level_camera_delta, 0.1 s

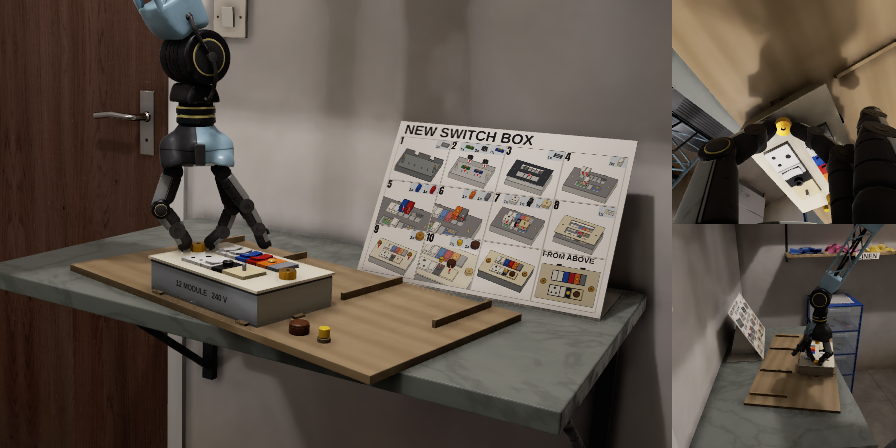R -205 284 1242, 3 100 1, 97 -3 25, 17, tips 0 -22 176, 30 106 171, 0 19 178, -30 99 175. Camera 374, 1 20 98, 100 -4 0

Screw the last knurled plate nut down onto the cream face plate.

R500499500500499500498t500499500i500501500m500501500r500500500
